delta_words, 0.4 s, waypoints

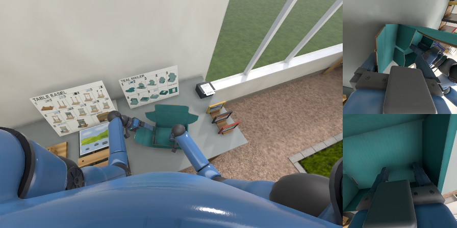R 39 871 298, 1 99 10, 100 0 -7, 70. L -167 804 346, 69 72 -4, 72 -69 -4, 94. Base. Camera 887, 0 86 51, 100 0 0

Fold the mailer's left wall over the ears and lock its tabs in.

R down 7 tipaway 0 open 1 L right 56 up 42 tipleft 5 B500500500
